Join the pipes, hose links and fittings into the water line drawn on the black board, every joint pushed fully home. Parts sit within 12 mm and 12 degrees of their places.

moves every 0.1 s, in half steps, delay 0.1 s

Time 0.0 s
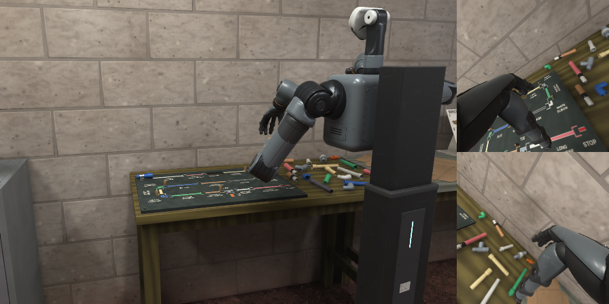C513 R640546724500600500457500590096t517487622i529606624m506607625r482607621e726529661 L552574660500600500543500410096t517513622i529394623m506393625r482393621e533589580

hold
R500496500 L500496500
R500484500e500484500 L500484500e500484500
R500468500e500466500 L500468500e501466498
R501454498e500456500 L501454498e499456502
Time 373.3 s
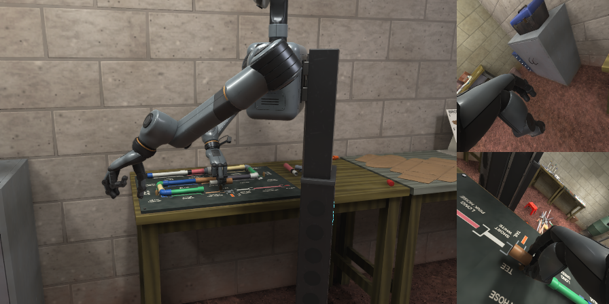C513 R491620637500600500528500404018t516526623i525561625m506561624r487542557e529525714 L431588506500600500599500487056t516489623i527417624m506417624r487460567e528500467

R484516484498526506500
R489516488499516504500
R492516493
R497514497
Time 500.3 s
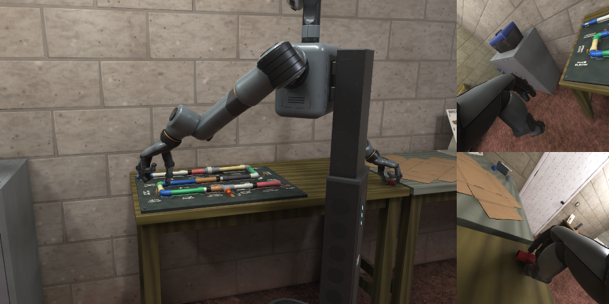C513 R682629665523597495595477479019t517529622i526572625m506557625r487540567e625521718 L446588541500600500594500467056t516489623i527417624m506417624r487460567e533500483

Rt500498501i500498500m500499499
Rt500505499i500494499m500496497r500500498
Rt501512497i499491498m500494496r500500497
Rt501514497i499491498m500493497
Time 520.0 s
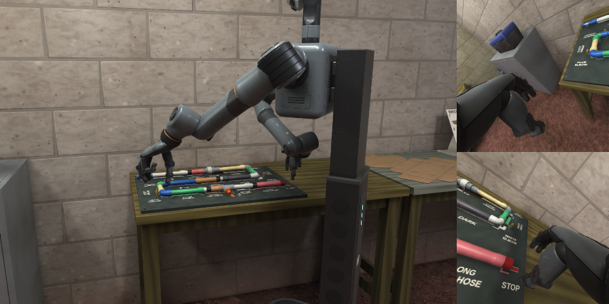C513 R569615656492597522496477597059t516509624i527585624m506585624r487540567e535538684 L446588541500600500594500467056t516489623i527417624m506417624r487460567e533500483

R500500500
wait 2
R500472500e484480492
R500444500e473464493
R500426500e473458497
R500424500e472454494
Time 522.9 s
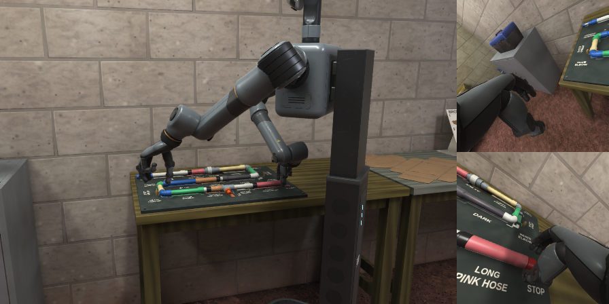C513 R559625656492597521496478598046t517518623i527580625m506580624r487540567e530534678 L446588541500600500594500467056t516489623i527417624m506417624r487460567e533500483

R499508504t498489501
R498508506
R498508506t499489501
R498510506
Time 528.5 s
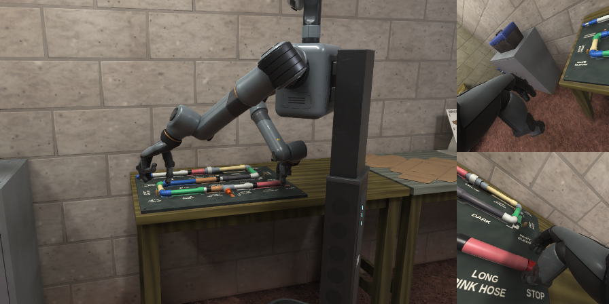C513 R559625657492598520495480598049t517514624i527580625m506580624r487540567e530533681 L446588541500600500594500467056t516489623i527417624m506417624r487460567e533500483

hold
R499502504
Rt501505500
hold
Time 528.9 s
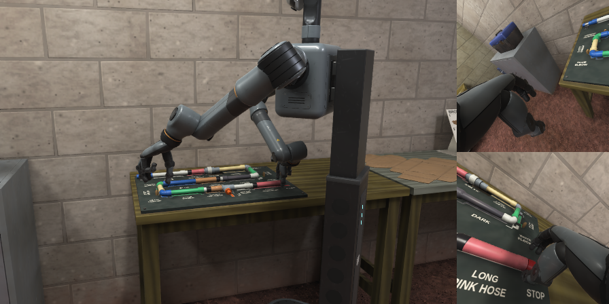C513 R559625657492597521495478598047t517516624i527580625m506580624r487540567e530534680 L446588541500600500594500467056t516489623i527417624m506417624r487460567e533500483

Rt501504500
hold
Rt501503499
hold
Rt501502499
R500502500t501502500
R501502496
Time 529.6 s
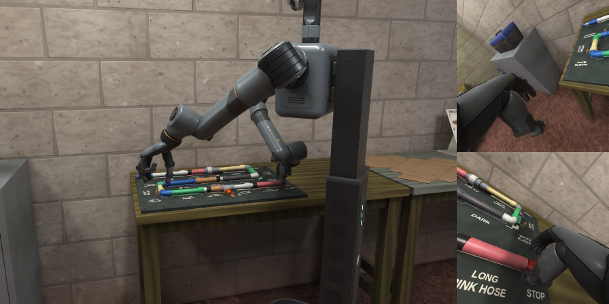C513 R559625657492597522495478597048t517515623i527580625m506580624r487540567e530534680 L446588541500600500594500467056t516489623i527417624m506417624r487460567e533500483

R500502494t500501500
R500500494
Rt500497500
Rt500496501
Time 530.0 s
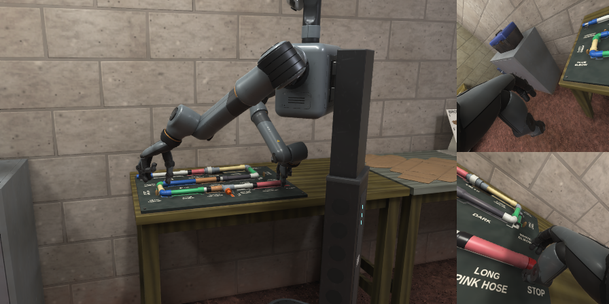C513 R559625656492597522496478597045t518518623i527580625m506580624r487540567e530535679 L446588541500600500594500467056t516489623i527417624m506417624r487460567e533500483

Rt500495501
Rt499495501
Rt499494500
Rt499494500
Rt499494500
Rt499494500
Rt499491500i500502500m500502500
R501494496t499485500i501508500m500508500
R502484494t499481499i501509500m500510500
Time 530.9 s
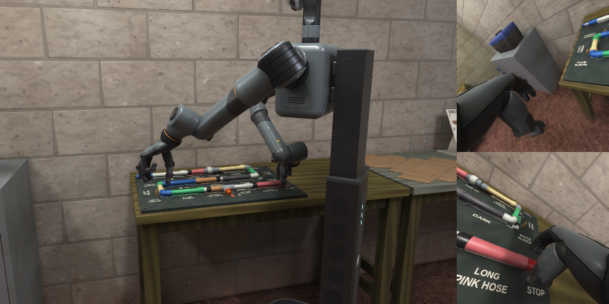C513 R559625656492597522496478597052t517512624i527581625m506581624r487540567e530535679 L446588541500600500594500467056t516489623i527417624m506417624r487460567e533500483

R505464498t499489499
R509446503t501500500
R515430518t501505500i500501500
R520422533
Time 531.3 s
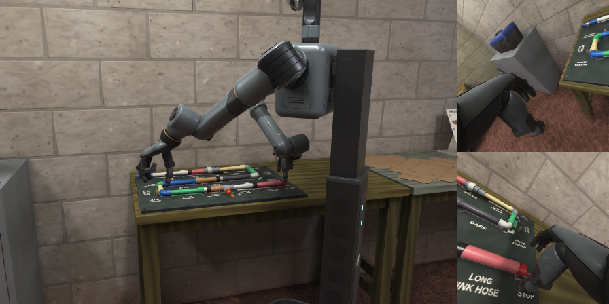C513 R560615656492597522496478597074t517500623i527589625m506590624r487540567e529531680 L446588541500600500594500467056t516489623i527417624m506417624r487460567e533500483

R524426540t500503500e480436514
R525432543e470426487
R521450537e478442490
R512474519
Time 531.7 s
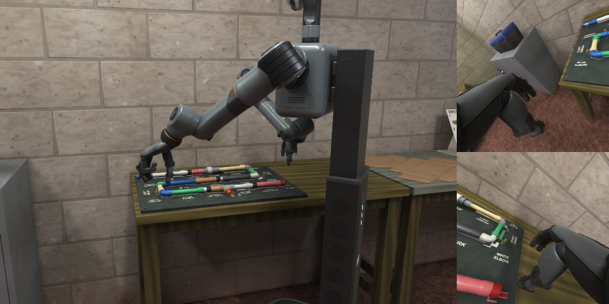C513 R566600665492597522496478597070t517504623i527590625m506590624r487540567e524517682 L446588541500600500594500467056t516489623i527417624m506417624r487460567e533500483

R506490508
hold
hold
hold
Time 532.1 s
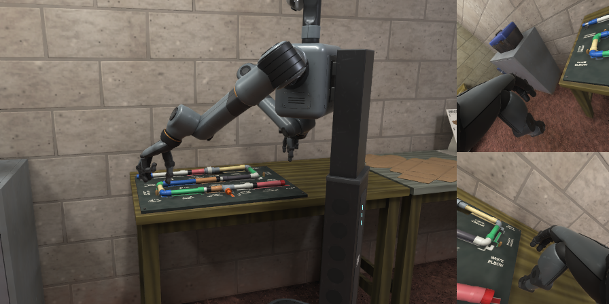C513 R567597667492597522496477597070t517504623i527590625m506590624r487540567e523514683 L446588541500600500594500467056t516489623i527417624m506417624r487460567e533500483

hold
hold
hold
hold
hold
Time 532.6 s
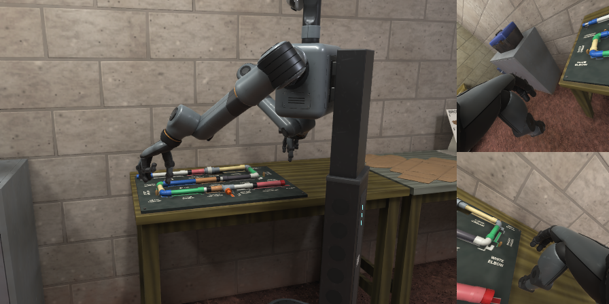C513 R567597666492597522496477597070t517504623i527590625m506590624r487540567e524514683 L446588541500600500594500467056t516489623i527417624m506417624r487460567e533500483

hold
hold
hold
hold
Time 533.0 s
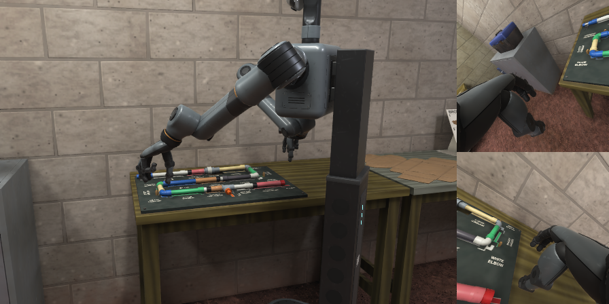C513 R567598666492597522496477597070t517504623i527590625m506590624r487540567e524514683 L446588541500600500594500467056t516489623i527417624m506417624r487460567e533500483

hold
hold
hold
hold
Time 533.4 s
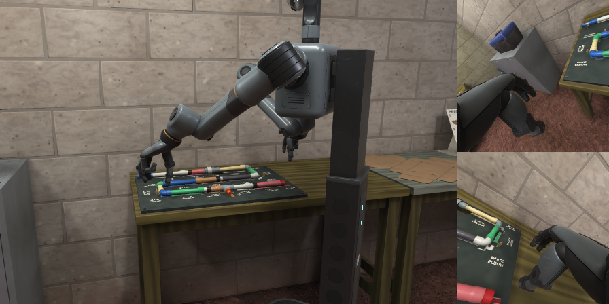C513 R567598666492597522496477597070t517504623i527590625m506590624r487540567e524514683 L446588541500600500594500467056t516489623i527417624m506417624r487460567e533500483

done
